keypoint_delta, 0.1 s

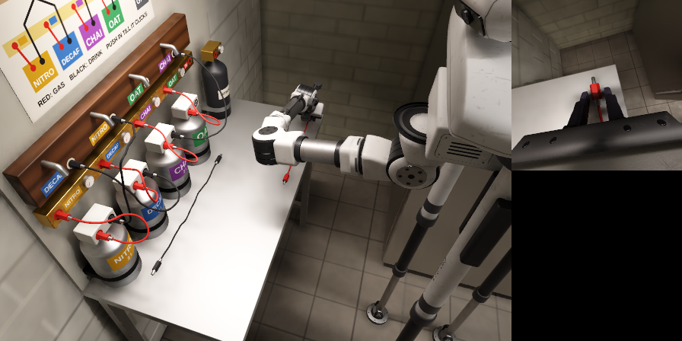R 178 969 1200, 17 84 51, 94 1 -33, 28. Base. Camera 987, -3 73 69, 100 4 0

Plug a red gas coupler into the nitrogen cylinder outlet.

R500500500526500491474499509 B500500500
